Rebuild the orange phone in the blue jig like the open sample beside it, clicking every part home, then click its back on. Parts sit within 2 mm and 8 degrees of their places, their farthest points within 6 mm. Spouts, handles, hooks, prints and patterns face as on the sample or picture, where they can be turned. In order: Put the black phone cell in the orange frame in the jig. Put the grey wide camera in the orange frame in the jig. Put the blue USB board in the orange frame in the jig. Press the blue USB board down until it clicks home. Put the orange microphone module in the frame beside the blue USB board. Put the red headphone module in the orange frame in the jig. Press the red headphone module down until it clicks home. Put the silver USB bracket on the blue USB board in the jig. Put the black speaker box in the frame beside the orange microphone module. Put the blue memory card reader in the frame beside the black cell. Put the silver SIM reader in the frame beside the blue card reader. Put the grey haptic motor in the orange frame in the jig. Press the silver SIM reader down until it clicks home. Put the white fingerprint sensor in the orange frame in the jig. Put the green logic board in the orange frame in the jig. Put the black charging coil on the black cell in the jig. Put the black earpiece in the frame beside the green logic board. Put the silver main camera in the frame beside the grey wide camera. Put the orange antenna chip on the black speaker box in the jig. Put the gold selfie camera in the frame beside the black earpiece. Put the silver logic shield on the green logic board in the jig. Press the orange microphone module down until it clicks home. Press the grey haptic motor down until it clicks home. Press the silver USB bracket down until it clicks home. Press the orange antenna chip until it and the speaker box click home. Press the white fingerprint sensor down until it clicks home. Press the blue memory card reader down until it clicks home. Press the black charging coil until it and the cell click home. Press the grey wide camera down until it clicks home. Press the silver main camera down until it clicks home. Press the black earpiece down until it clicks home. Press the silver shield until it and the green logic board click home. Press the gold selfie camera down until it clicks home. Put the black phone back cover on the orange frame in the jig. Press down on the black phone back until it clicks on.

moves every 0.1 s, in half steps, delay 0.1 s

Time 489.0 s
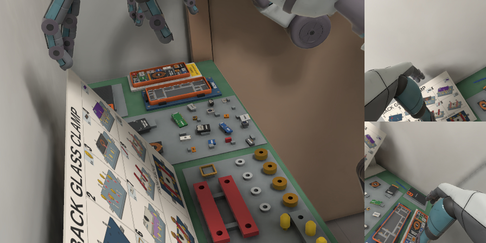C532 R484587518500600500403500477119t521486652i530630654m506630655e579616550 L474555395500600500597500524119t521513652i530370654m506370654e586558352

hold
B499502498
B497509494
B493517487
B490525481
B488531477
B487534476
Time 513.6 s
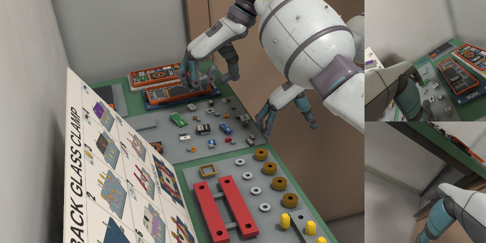C532 R561681514509600502401509496119t521486652i530630654m506630654e689617555 L508620473499600500596501527027t524475634i525409636m508445593e584604383

L535504457t500494500i501510500
L532504460t500497500i500505500
L530502464498498500500t500496500i501505500
L529504468t500496500i500501500
L525504469t500502499i500504499m500500499
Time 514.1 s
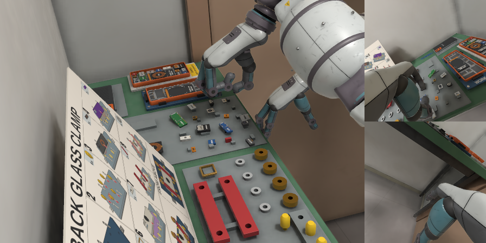C532 R561681514509600502401509496119t521486652i530630654m506630654e689617555 L517620463499600500596501528011t524465633i526421635m508445593e592604373

L522506471500498498500t500503500i500501500
L520508473t500499500i500502500
L519508479e518494474
L517508482t500496500e515492478
L512510484t500500499e515494482
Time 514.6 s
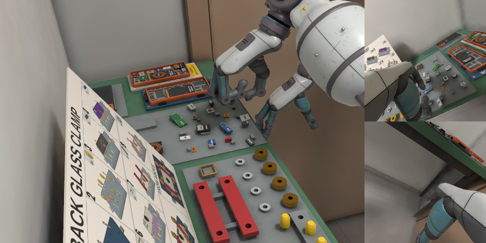C532 R561681514509600502401509496119t521486652i530630654m506630654e689617555 L523622456500600500596500529008t524463633i526423635m508445592e598603366

L512512488t500498499i501504499m500500499e514498488
L510510489500498500500t500499500i500501500m500500501
L507506491t500500501m500500501
L503504494t500498500
L503504496t500498500i500499500
